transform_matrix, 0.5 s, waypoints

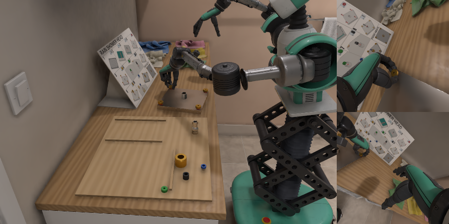R 400 -328 239, 0 0 -100, 100 0 0, 96, tips 15 -12 123, 21 106 124, 4 106 125, -13 107 122, -28 104 102. L 572 -124 36, 0 1 -100, -65 76 1, 17, tips 15 -32 124, 24 -64 125, 6 -64 125, -10 -41 57, -21 -41 52. Base. Camera 446 1185 625, 10 -87 -49, -100 -10 -3
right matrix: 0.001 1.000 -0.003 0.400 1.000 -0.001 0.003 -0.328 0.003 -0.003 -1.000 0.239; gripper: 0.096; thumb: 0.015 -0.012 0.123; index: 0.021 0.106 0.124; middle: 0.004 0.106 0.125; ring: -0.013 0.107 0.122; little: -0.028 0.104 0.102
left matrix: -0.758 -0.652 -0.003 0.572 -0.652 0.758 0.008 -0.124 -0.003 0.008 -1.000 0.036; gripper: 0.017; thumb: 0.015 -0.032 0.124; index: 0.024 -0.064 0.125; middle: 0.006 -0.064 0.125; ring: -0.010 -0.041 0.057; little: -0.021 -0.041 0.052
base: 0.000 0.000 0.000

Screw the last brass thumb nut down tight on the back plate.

right matrix: 0.000 1.000 -0.003 0.400 1.000 0.000 0.003 -0.328 0.003 -0.003 -1.000 0.239
left matrix: -0.972 -0.234 -0.002 0.572 -0.234 0.972 0.002 -0.124 0.001 0.003 -1.000 0.036; gripper: 0.022; thumb: 0.015 -0.029 0.124; index: 0.024 -0.067 0.125; middle: 0.007 -0.066 0.125; ring: -0.009 -0.041 0.058; little: -0.022 -0.041 0.053
